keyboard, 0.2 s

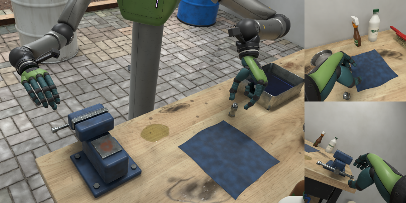R -238 523 628, 51 64 -58, 31 -76 -57, 50, tips 15 14 124, 21 79 125, 4 80 125, -12 80 122, -27 82 109. L 313 495 666, -35 88 -32, -64 2 77, 23, tips 15 -20 124, 15 -74 126, 6 -44 74, -10 -40 66, -22 -39 60. Camera 1518, 5 62 79, 100 -9 0

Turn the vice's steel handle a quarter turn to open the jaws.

R> d1 f8 s9 k2 q1 j4 x1 L> d2 f14 w1 i2 e2 l2 x1
